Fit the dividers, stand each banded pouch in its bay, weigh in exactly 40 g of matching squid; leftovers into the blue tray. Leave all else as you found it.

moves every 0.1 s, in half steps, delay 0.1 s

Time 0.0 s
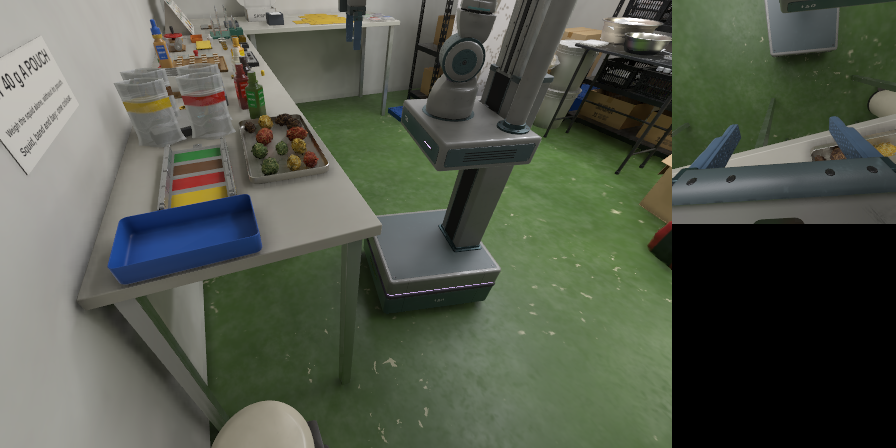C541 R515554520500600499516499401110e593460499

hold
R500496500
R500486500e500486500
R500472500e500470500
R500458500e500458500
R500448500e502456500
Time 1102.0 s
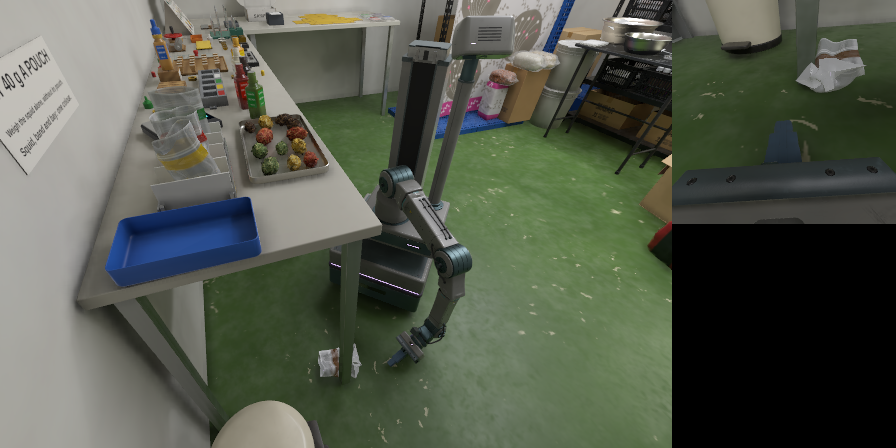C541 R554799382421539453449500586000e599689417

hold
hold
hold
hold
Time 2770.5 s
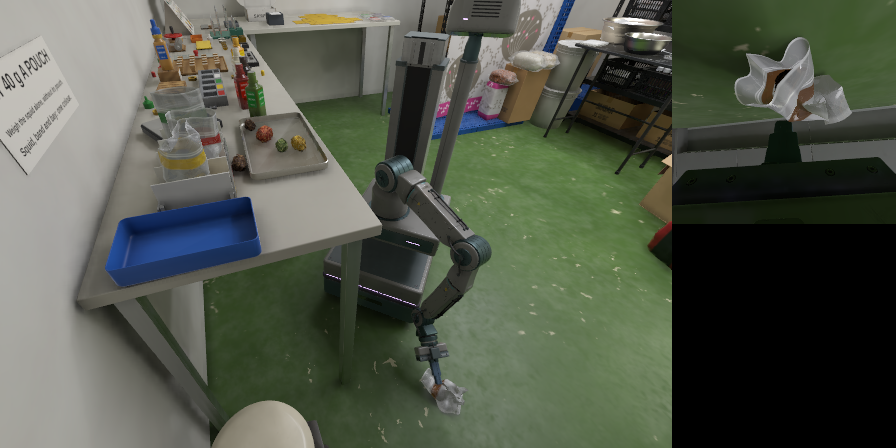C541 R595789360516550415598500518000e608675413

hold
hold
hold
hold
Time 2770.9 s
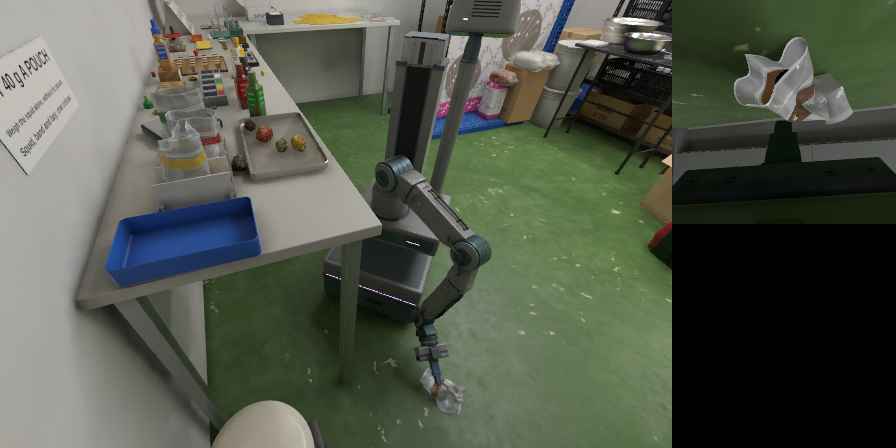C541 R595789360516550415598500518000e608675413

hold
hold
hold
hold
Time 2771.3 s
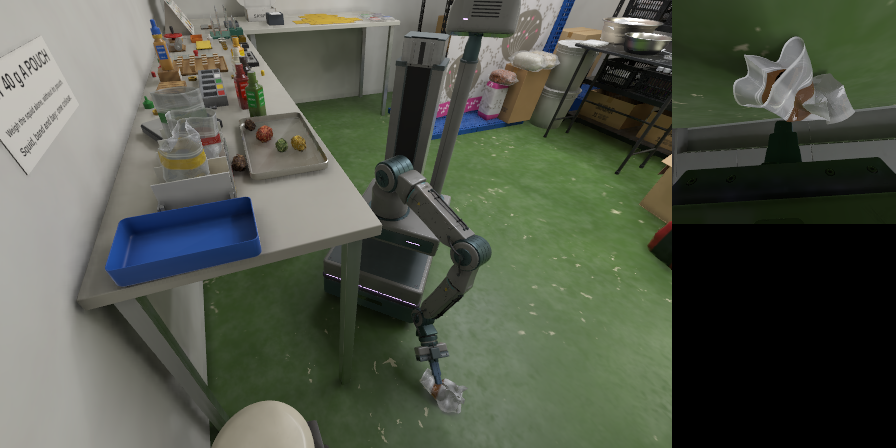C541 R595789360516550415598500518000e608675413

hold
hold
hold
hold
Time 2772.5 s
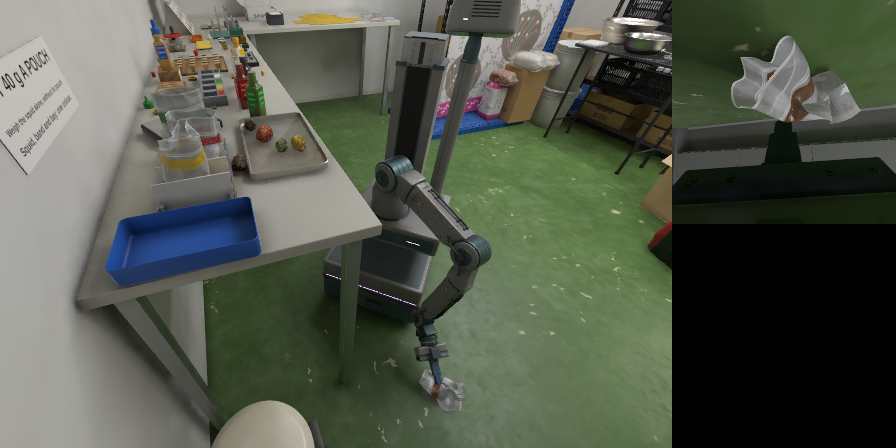C541 R595789360516550415598500518000e608675413

hold
hold
hold
hold
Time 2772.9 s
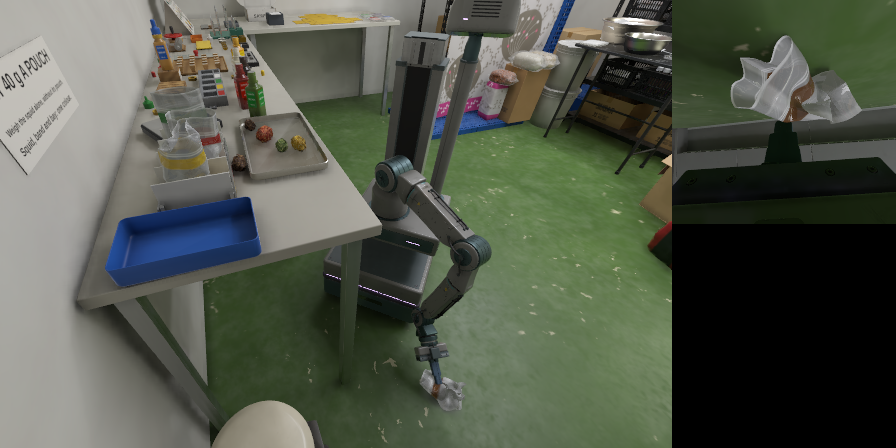C541 R595789360516550415598500518000e608675413

hold
hold
hold
hold
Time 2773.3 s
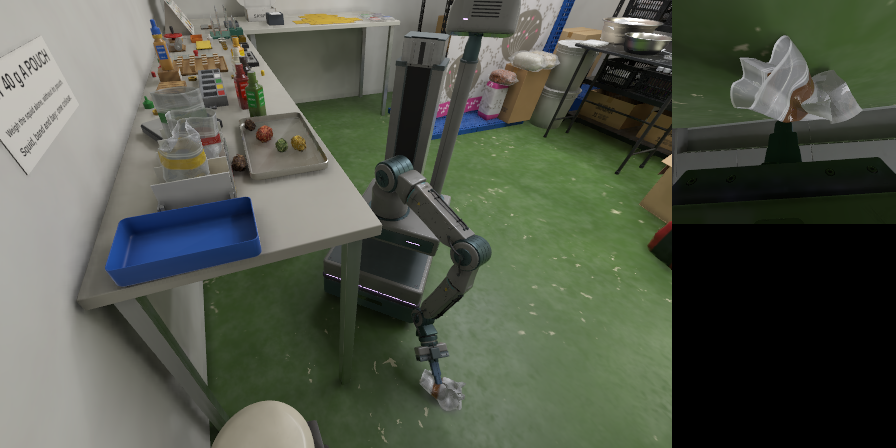C541 R595789360516550415598500518000e608675413

hold
hold
hold
hold
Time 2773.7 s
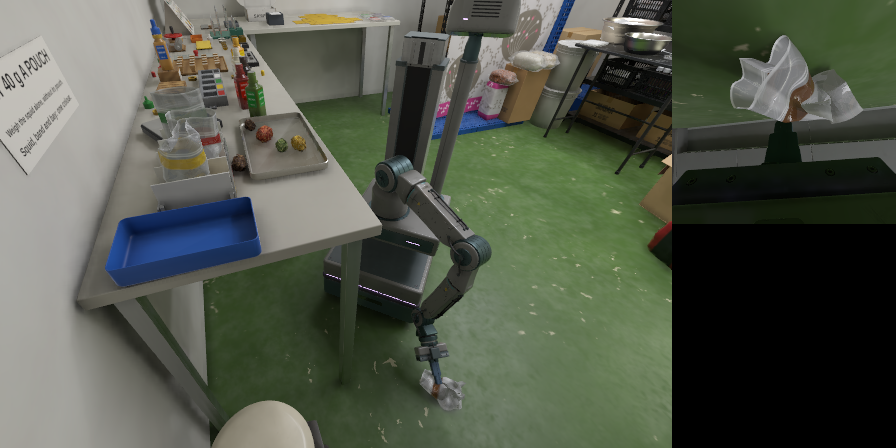C541 R595789360516550415598500518000e608675413

hold
hold
hold
hold
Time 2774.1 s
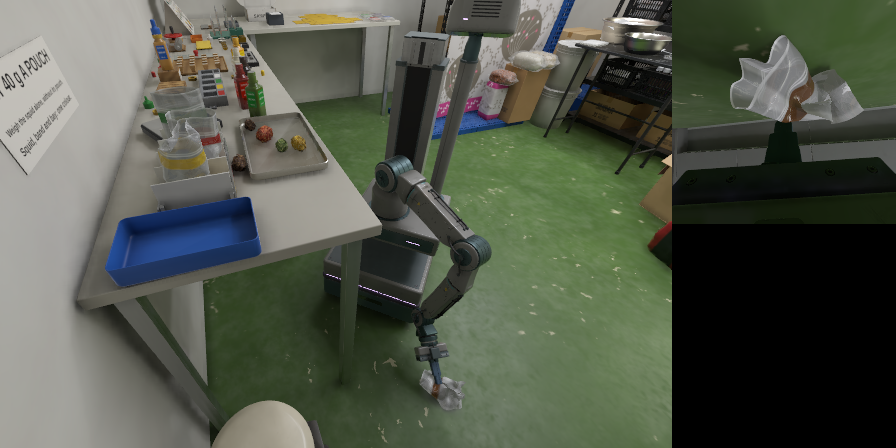C541 R595789360516550415598500518000e608675413

hold
hold
hold
hold
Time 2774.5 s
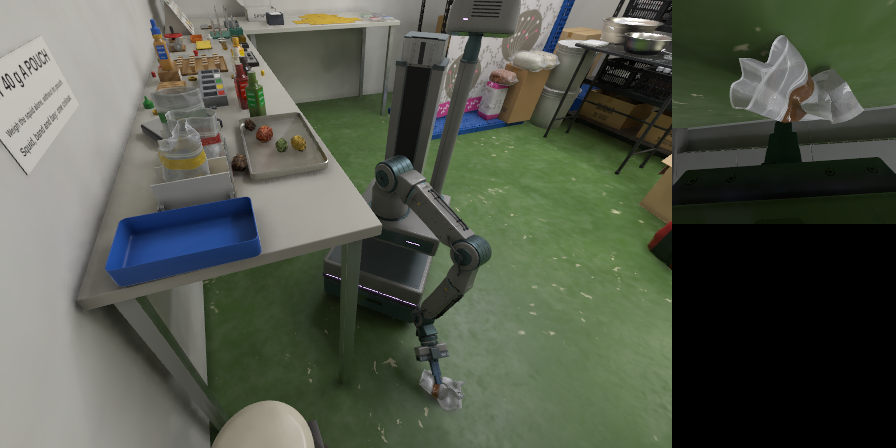C541 R595789360516550415598500518000e608675413

hold
hold
hold
R492496516506514499500e511484503
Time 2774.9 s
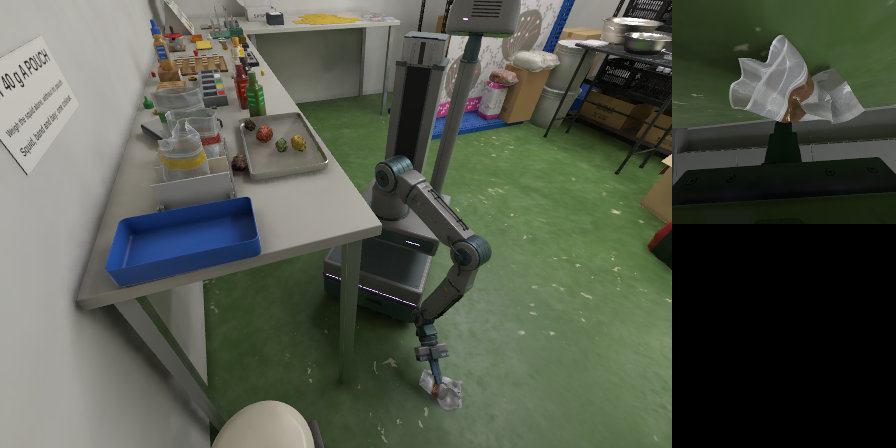C541 R595789360516550415598500518000e608675413

R481494533512528499500
R479490542516536500500
R478492544518538500500
R480490544518538498500
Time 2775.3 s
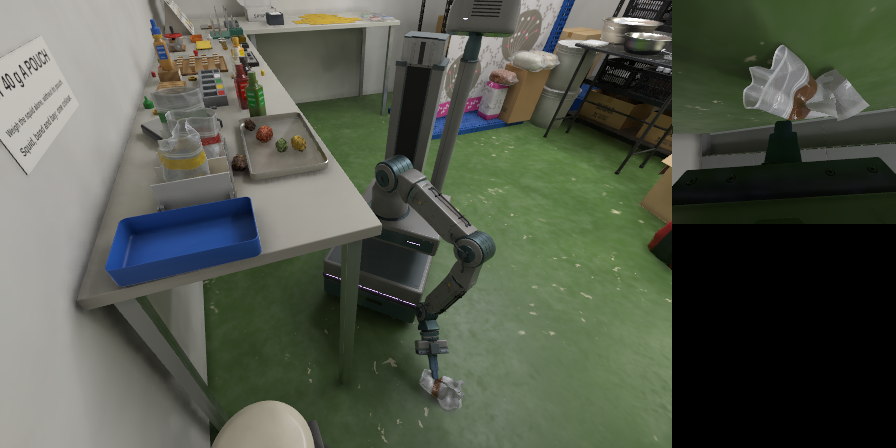C541 R592788365503556417600499503000e610670413

R478496544516536498500
R479518540511534502500
R482544537505530503500
R489562529497522503500
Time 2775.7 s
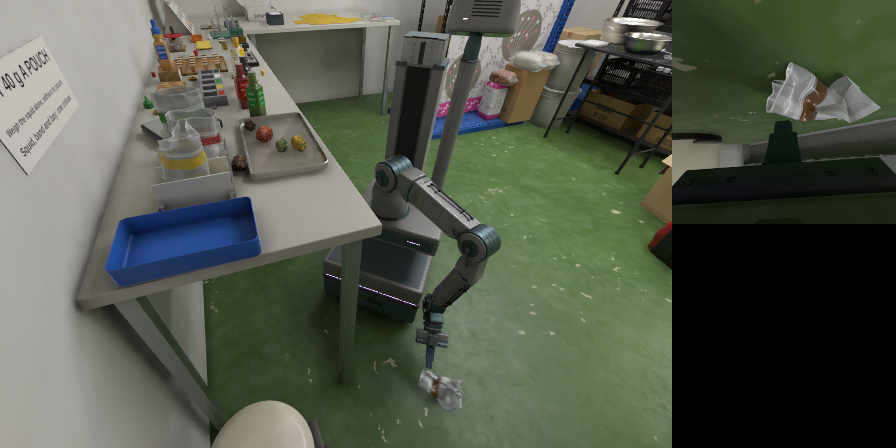C541 R588788374483564425597499477000e611663412

R492560518492514502500
R496540509
hold
hold
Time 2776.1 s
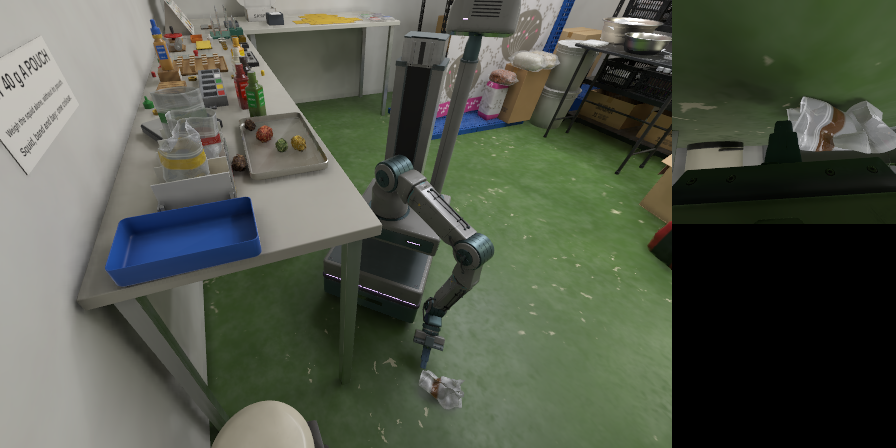C541 R586799378474562426594500466000e611676415

R500500500
hold
hold
hold
hold
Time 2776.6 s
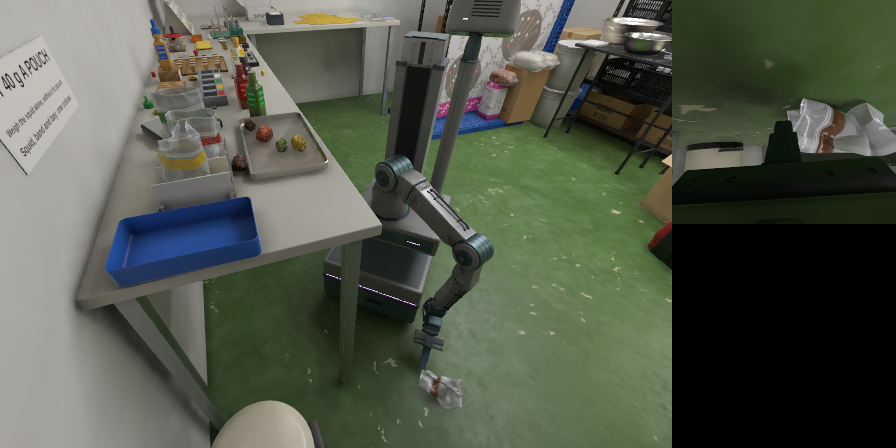C541 R586799378474562426594500467000e611676415

R504472499512500497540
R507444496523500492500
R510420491530500489500
R510422491534500488500
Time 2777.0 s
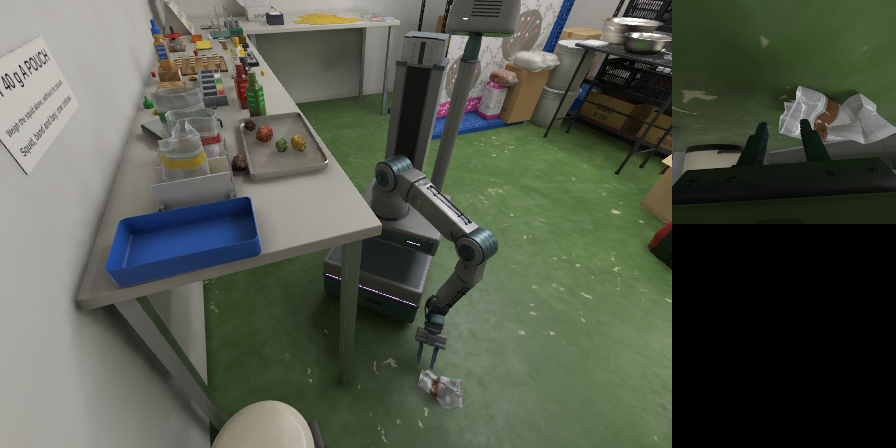C541 R587794378475567430594500467039e610667412

R514436488536496489500
R514458488536492489500
R516472488537490491500
R517474486537490491540
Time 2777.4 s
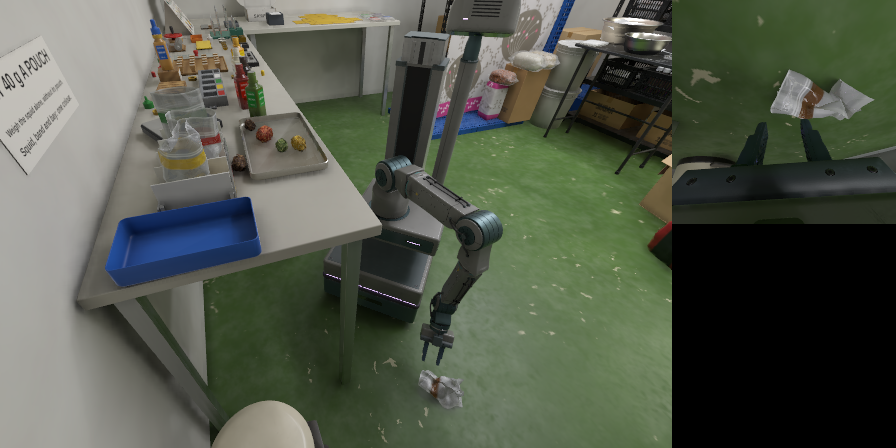C541 R590781376484586451595501470040e602644406

R519474485537490491540
R515474484537490491540
R515474486537490491520
R517474486536490489500
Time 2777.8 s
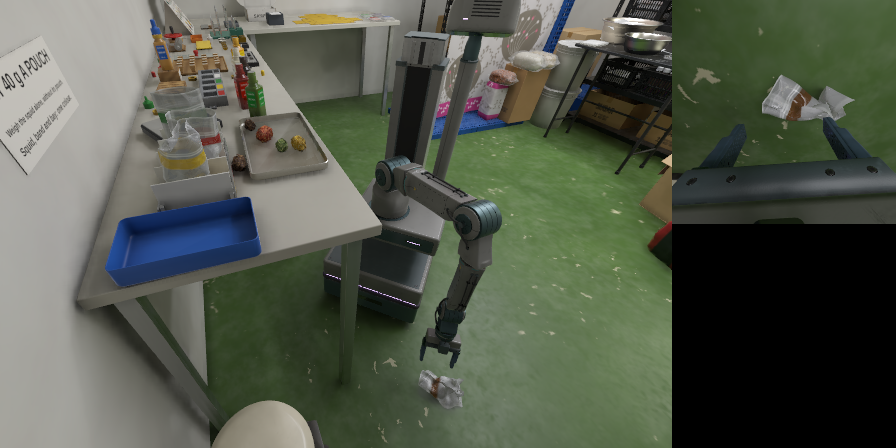C541 R593776373492596474597502477100e597634405

R520474487536490489500
R514474488535492492500
R509482494523494494500
R504494499510498498500
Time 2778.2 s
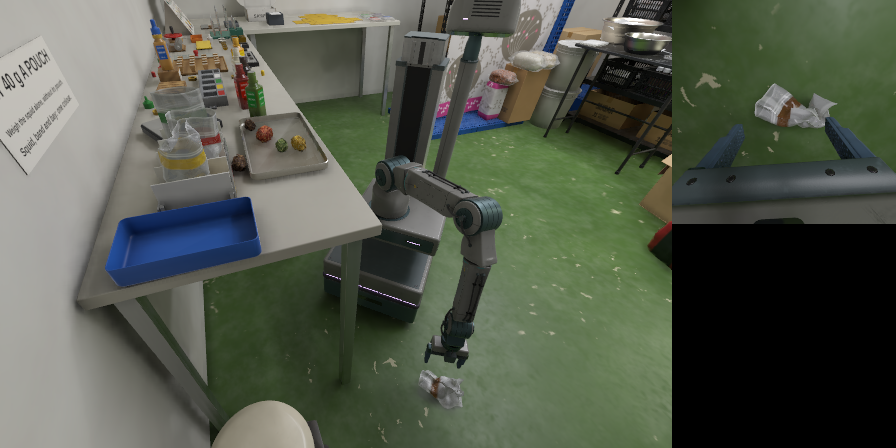C541 R596770370500600498599500483100e597631405

hold
hold
hold
hold
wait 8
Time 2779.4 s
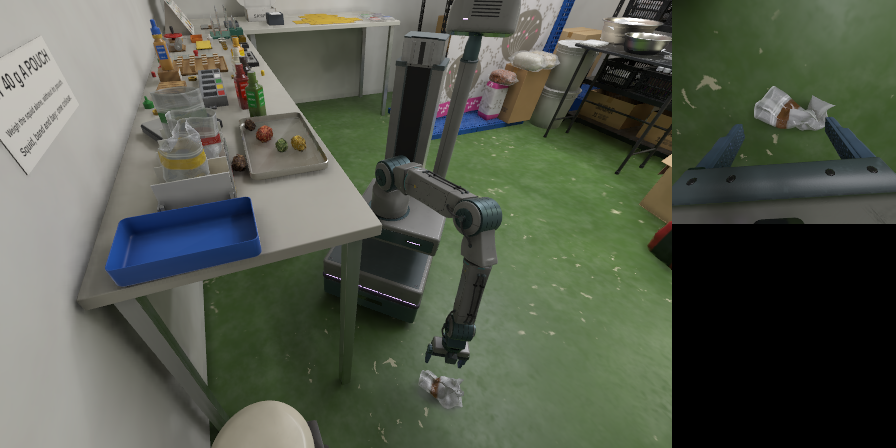C541 R597770370500600500599500483100e597631405

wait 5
R490508500489490498460
R478518501477480497460
R472522503468474495460
R474520504468472495460
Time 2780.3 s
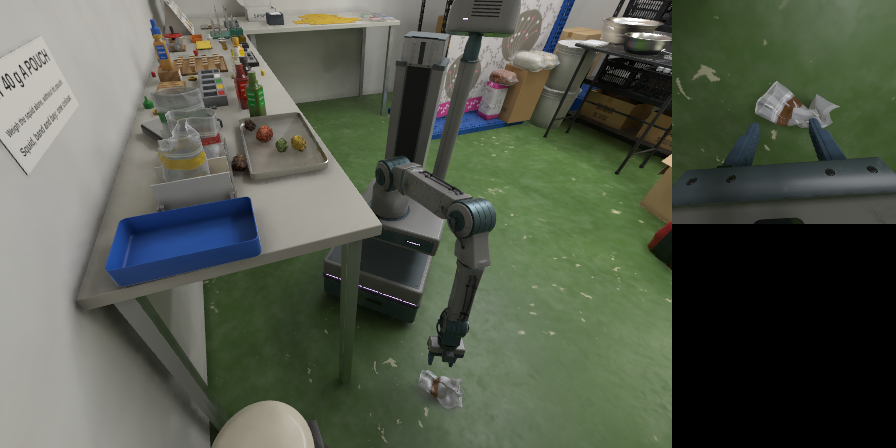C541 R595772371501600493599498490060e592630403

R474520504468472495460
R476520504468472495480
R476520502468474495500
R476520504468474495500
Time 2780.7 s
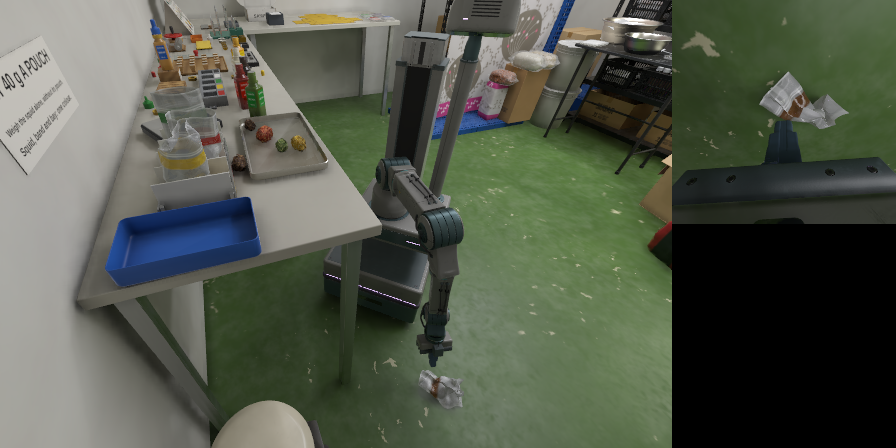C541 R590776372508596472599495511000e571634396

R476520504468474495500
R477518506470472495500
R477518506470472495500
R479522507468474495500
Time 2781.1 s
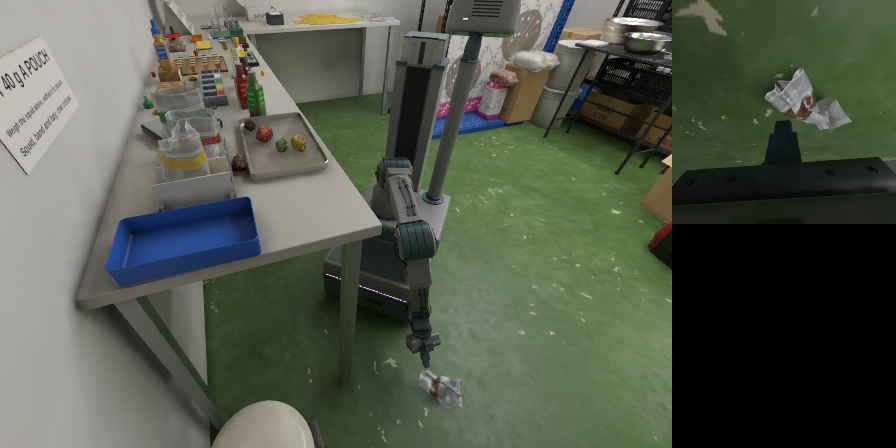C541 R585781373520586452594497533000e555644394

R483536506469474491500e450576504
R487548505470474487500e449594510
R489556505471476482500
R491558506471476482500
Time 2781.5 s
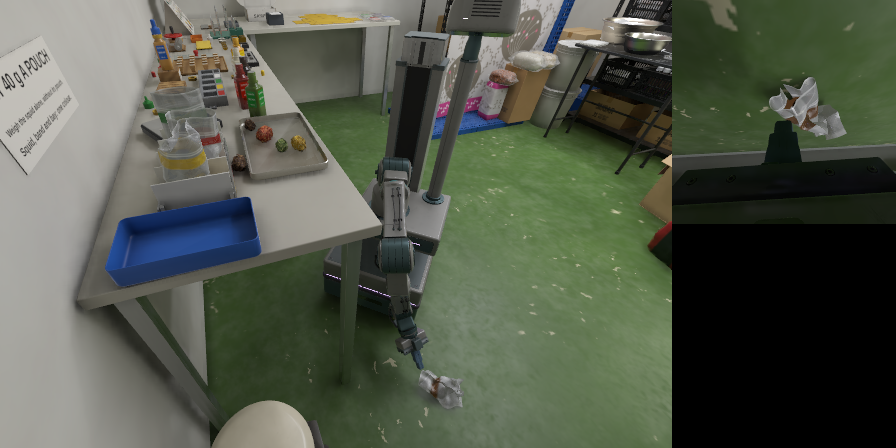C541 R582788374535572440587499550000e545658394

R491558506473476482500
R492550508476478485500
R495530505486486491500
R499512502
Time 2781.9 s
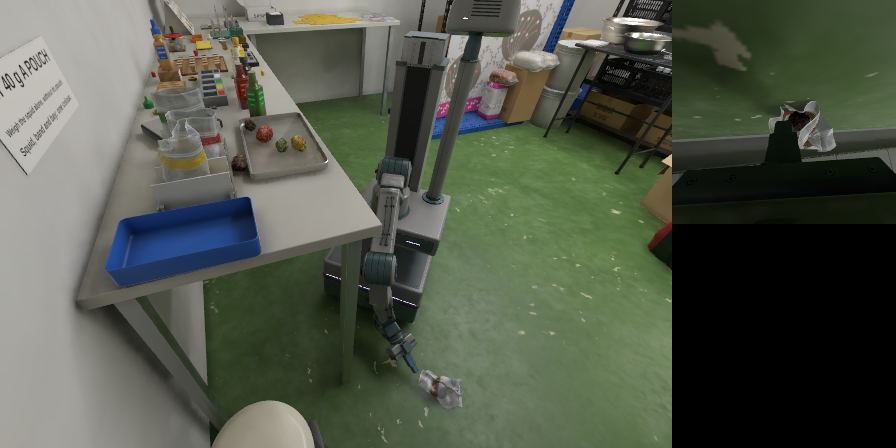C541 R580798375551557436579499562000e536679400

hold
hold
hold
R530500480497496497500
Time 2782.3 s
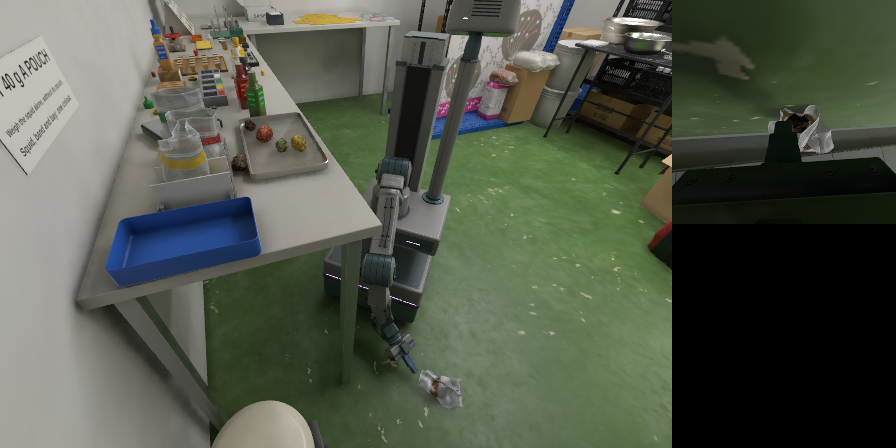C541 R580800375553555436577500564000e536682401

R559502461495494495500
R568508451495492495500
R554512452
R533510467
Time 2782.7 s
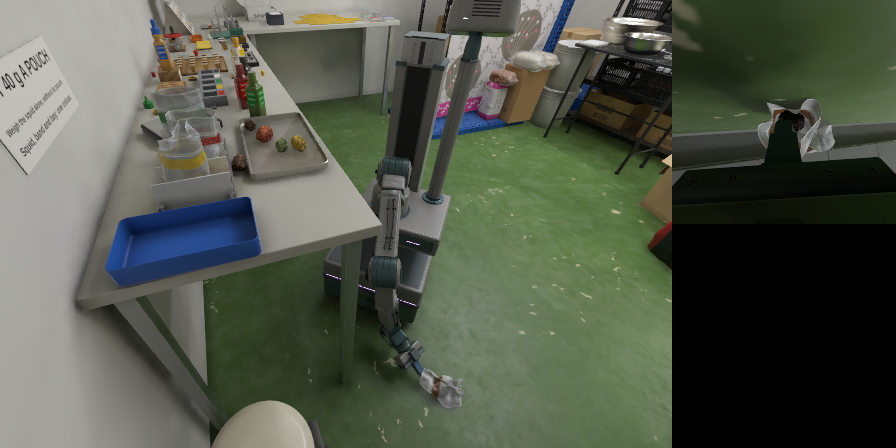C541 R590801367558551436574500567000e540684401

hold
hold
hold
hold
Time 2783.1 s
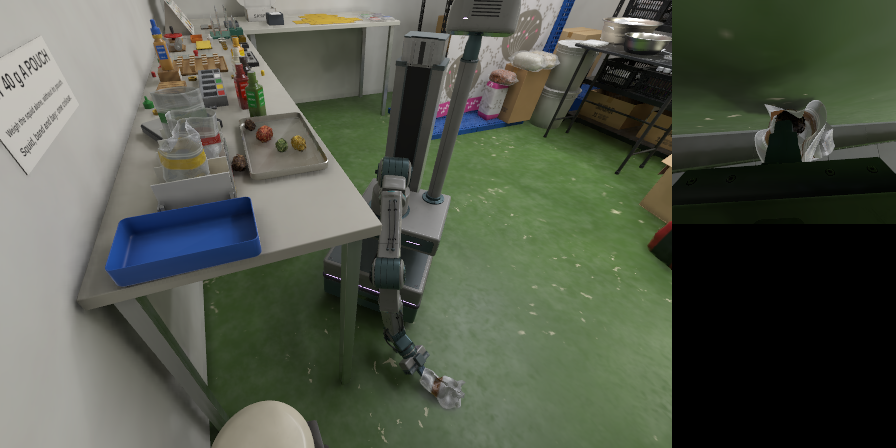C541 R593802365558551437574499567000e543685401

hold
R498500500
hold
hold
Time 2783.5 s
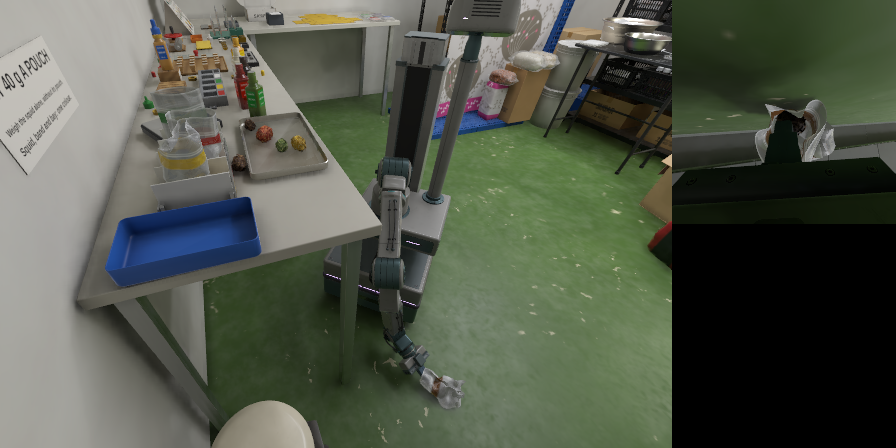C541 R593802365558551437574500567000e543685401

hold
hold
hold
hold
hold
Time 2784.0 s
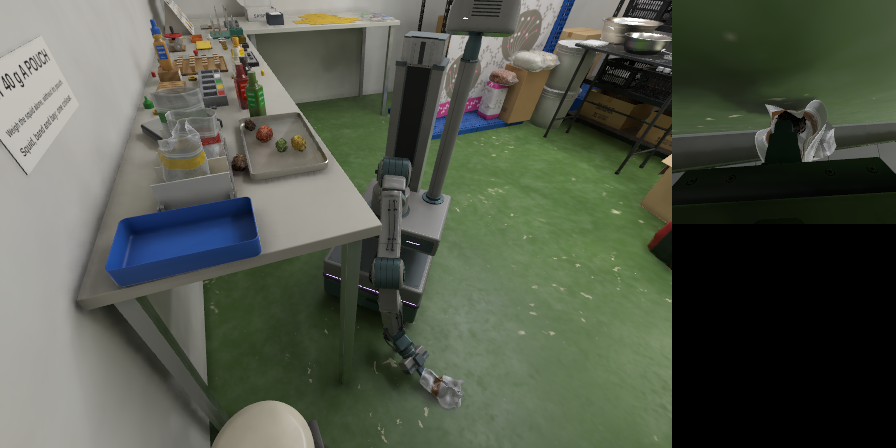C541 R593802365558551437574500567000e543685401

hold
hold
hold
hold
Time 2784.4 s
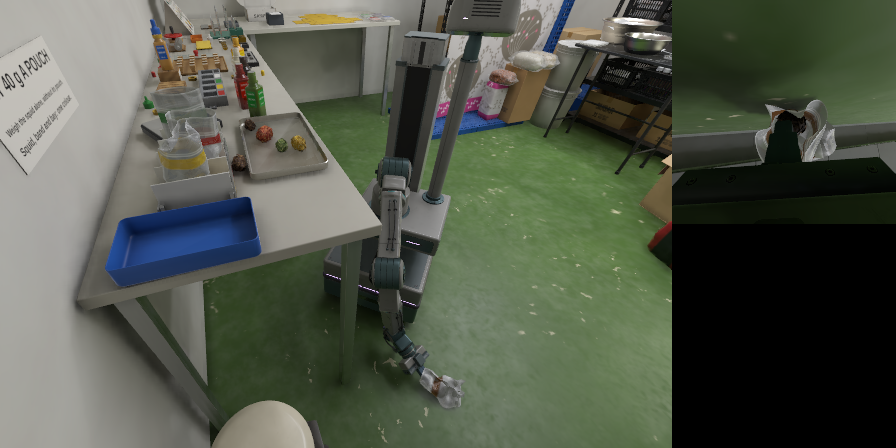C541 R593802365558551437574500567000e543685401

hold
hold
hold
hold
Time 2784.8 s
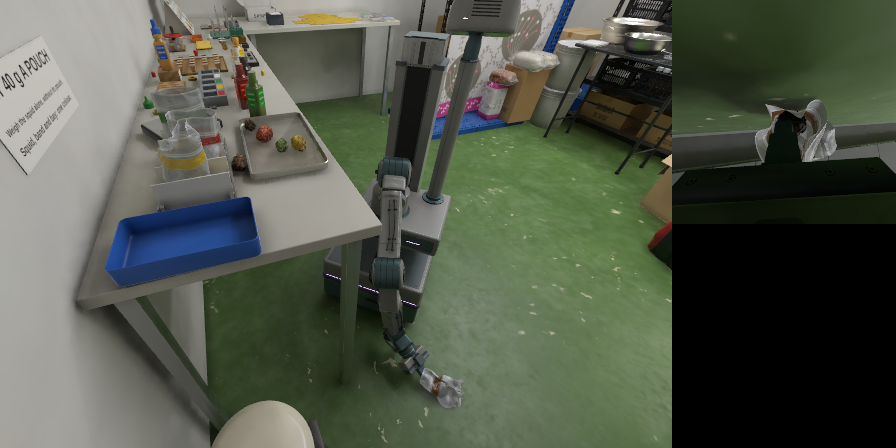C541 R593802365558551437574500567000e543685401

hold
hold
hold
hold
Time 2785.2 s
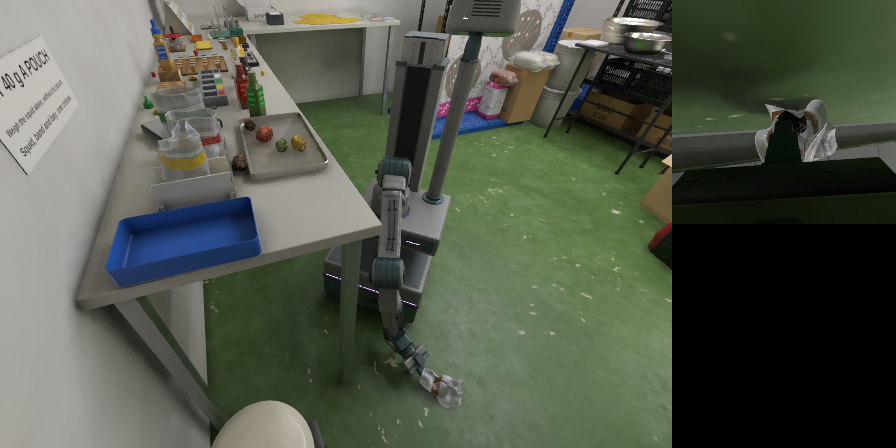C541 R593802365558551437574500567000e543685401

hold
hold
hold
hold
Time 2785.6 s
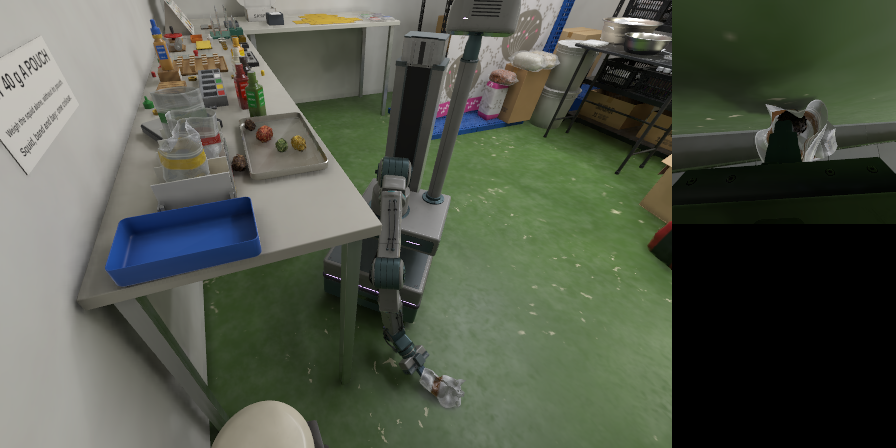C541 R593802365558551437574500567000e543685401

hold
hold
hold
hold
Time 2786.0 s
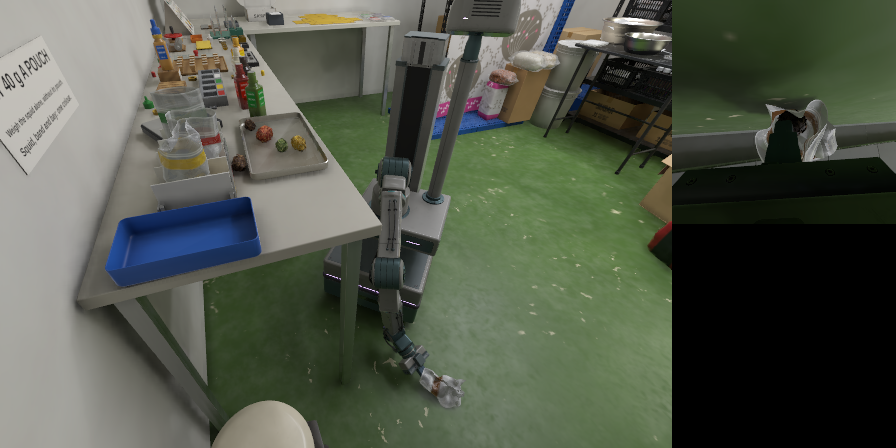C541 R593802365558551437574500567000e543685401

hold
hold
hold
hold
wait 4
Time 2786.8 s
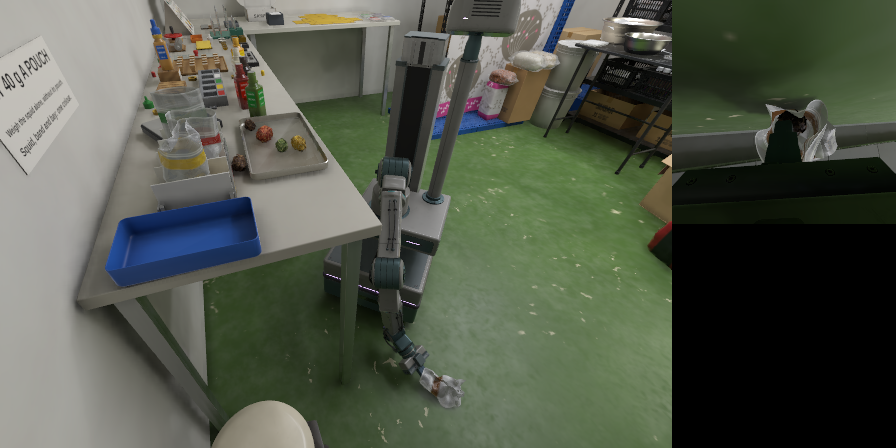C541 R593802365558551437574500567000e543685401

hold
hold
hold
hold
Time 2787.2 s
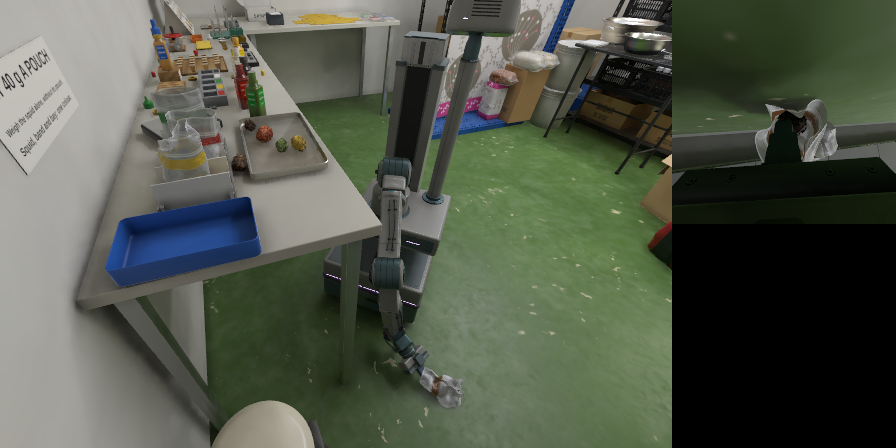C541 R593802365558551437574500567000e543685401

hold
hold
hold
hold
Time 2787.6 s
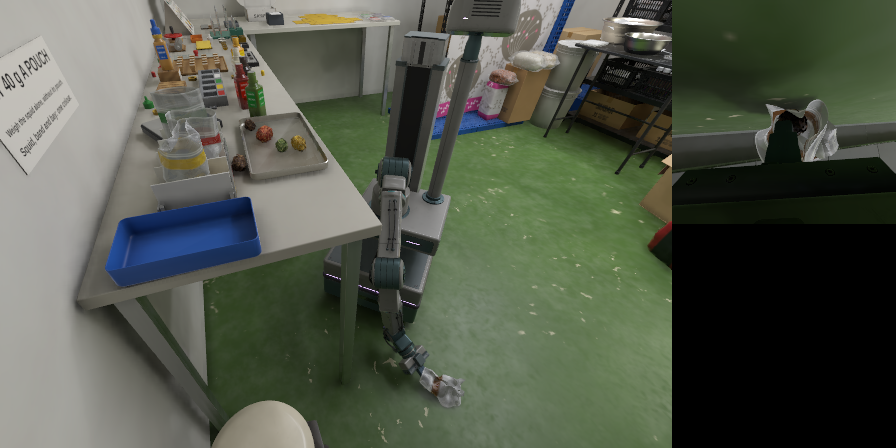C541 R593802365558551437574500567000e543685401

hold
hold
hold
hold
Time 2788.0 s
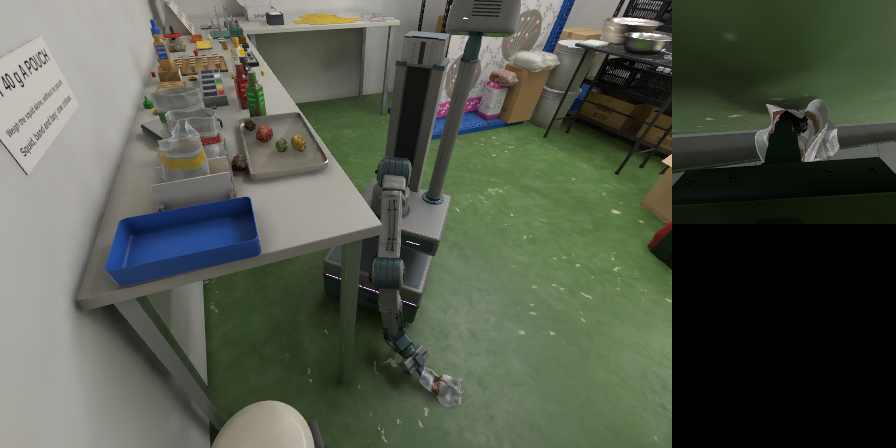C541 R593802365558551437574500567000e543685401

hold
hold
hold
hold
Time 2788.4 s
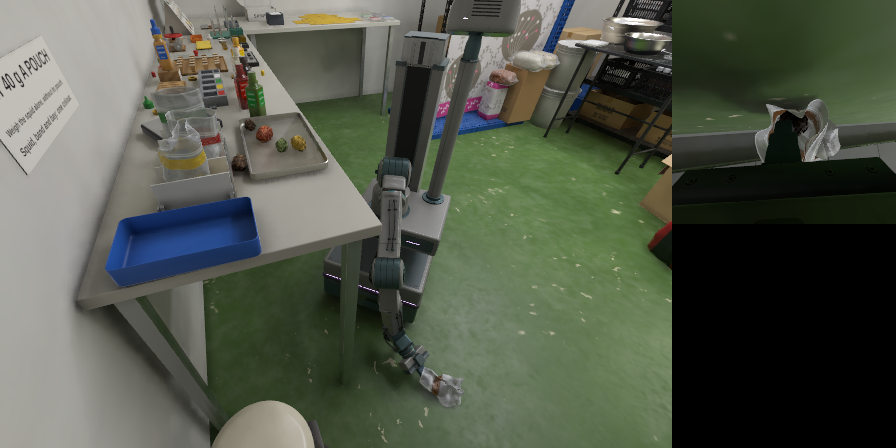C541 R593802365558551437574500567000e543685401

hold
hold
hold
hold
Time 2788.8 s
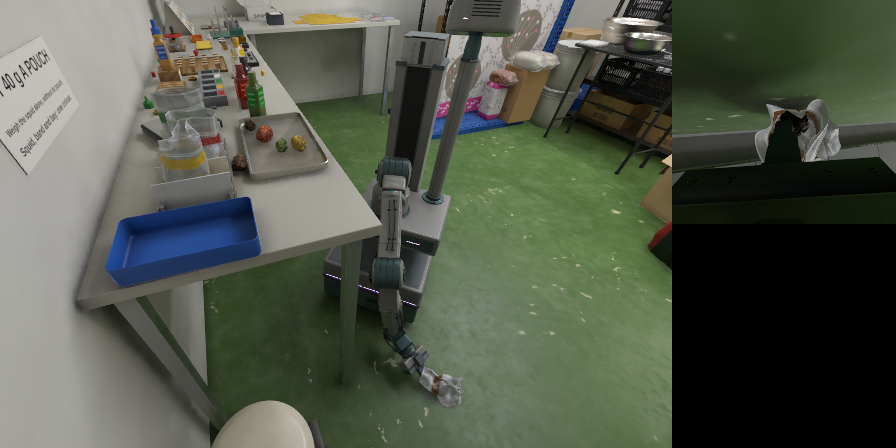C541 R593802365558551437574500567000e543685401

hold
hold
hold
hold
hold
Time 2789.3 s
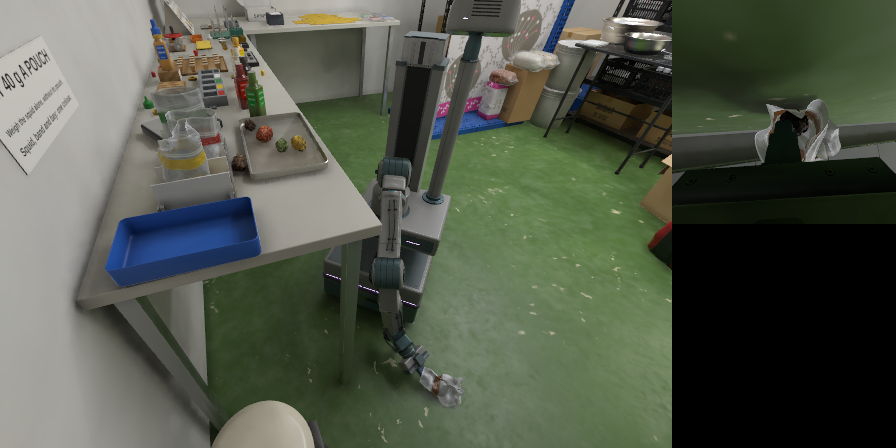C541 R593802365558551437574500567000e543685401

hold
hold
hold
hold
hold
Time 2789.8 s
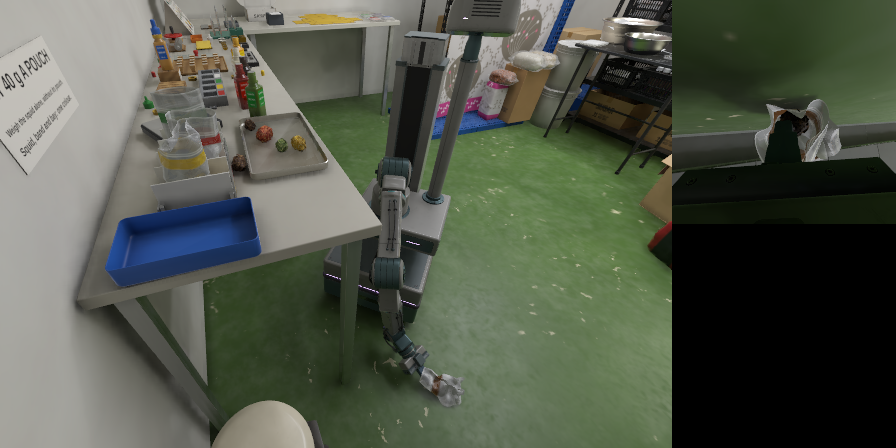C541 R593802365558551437574500567000e543685401

hold
hold
hold
hold
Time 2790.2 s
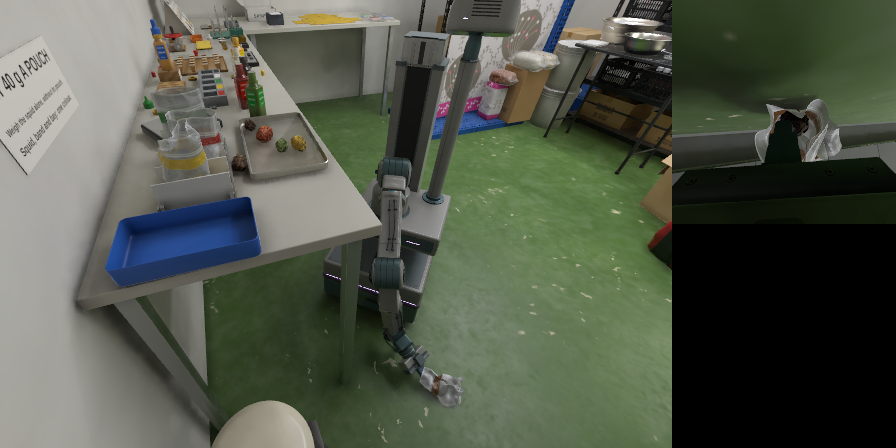C541 R593802365558551437574500567000e543685401

hold
hold
hold
hold
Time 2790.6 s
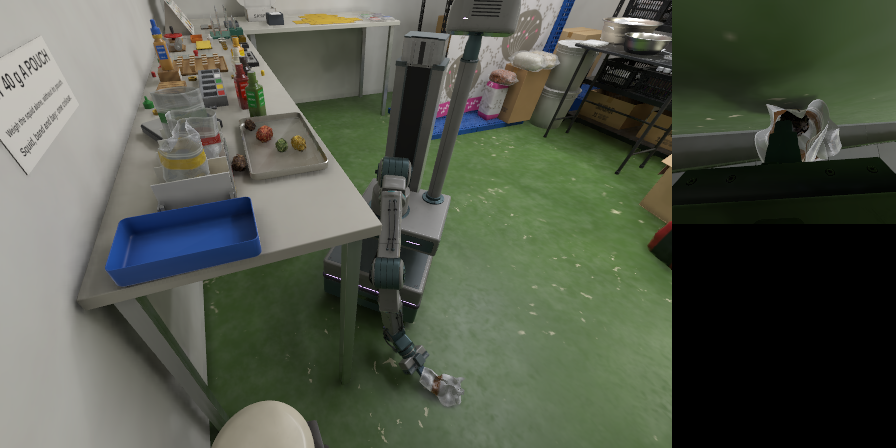C541 R593802365558551437574500567000e543685401

hold
hold
hold
hold
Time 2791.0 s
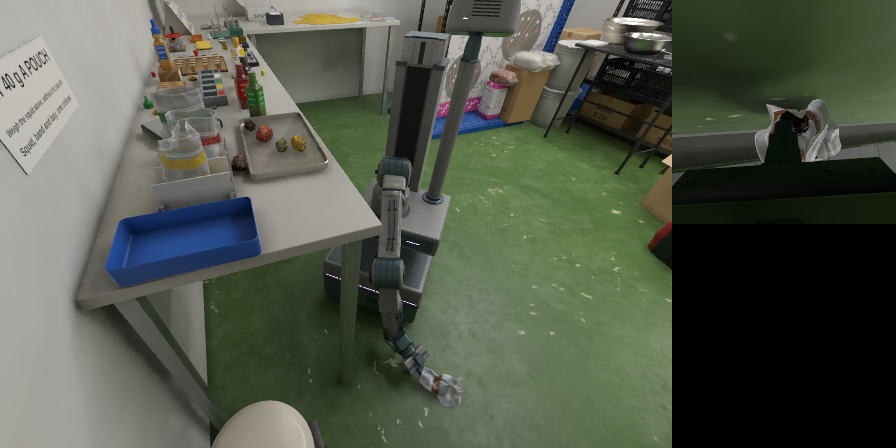C541 R593802365558551437574500567000e543685401

hold
hold
hold
hold
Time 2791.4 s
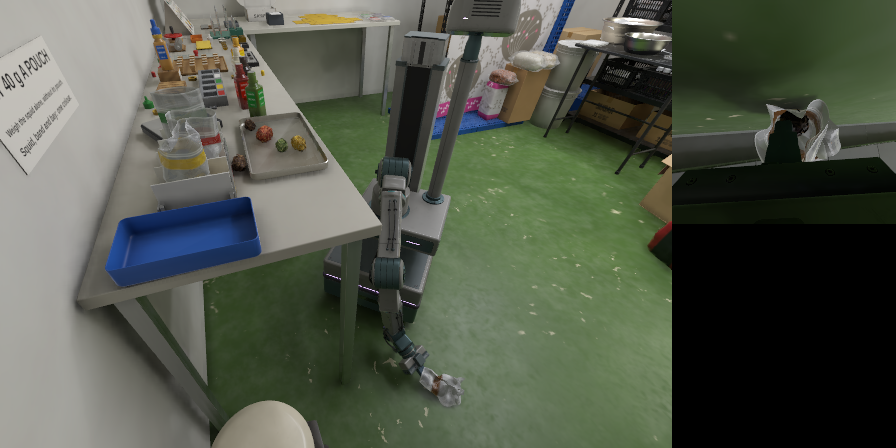C541 R593802365558551437574500567000e543685401

hold
hold
hold
hold
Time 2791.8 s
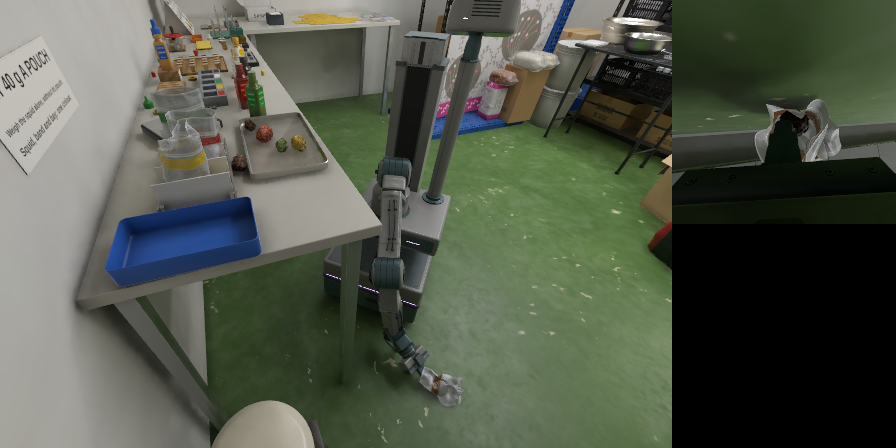C541 R593802365558551437574500567000e543685401

hold
hold
hold
hold
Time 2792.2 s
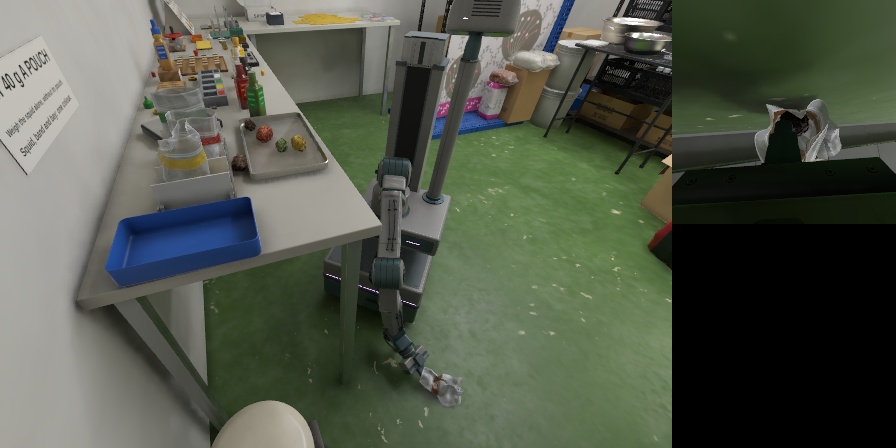C541 R593802365558551437574500567000e543685401

hold
hold
hold
hold
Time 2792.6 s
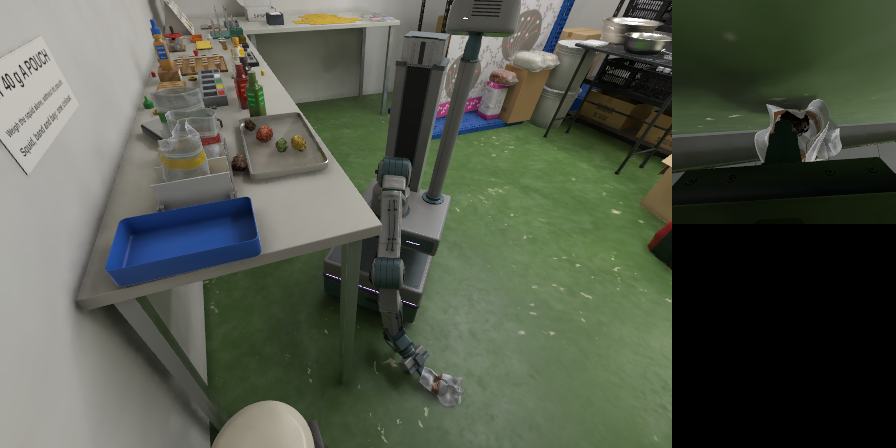C541 R593802365558551437574500567000e543685401

hold
R506494501500498500530
R511490502500498500540
R509488502500500500539
